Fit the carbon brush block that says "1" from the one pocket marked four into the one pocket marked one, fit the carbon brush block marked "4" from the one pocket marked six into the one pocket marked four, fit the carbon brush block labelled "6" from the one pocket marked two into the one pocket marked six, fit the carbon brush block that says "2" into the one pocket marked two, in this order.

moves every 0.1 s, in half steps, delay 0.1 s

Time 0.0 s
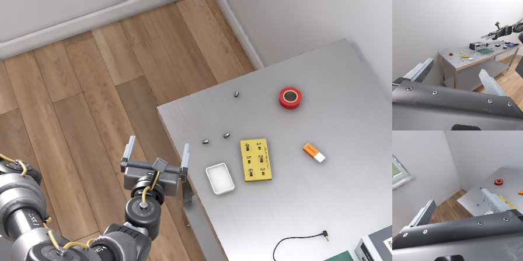C560 R473817423511529595599508486110e439750323 L350813506598507483482522404110e227838510

hold
R500502500
R503508500500500503500
R508520499498502509500e513520493
R514534501497504516500e521534486
R520548503498504522500e532550482
R523564506496506527500e543564485
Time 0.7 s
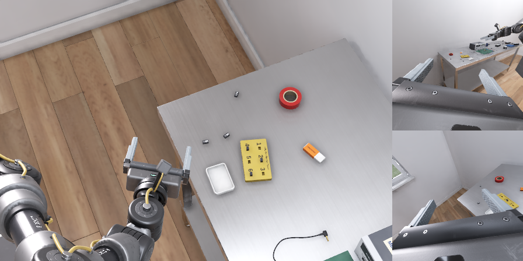C560 R474822423510531595598515485110e443756321 L350814506598507483482522404110e227838510

R526578513495506532500e549576483
R525588520491506537500e557586492
R523598532490504541500e567596500
R523604544486504543500e572602512
R519608556483504543500e577610529
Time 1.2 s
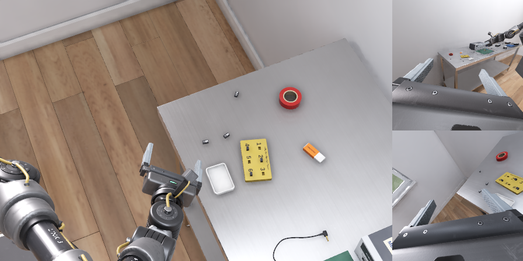C560 R480843428503538592588542479110e459778320 L350813506598507483482522404110e227838510

R515606571481504543500e582604548
R509600582477504541500e583598566
R507592593473502537500e583592585
R507580600469502532500e579582602
R507564606467504528500e576562620
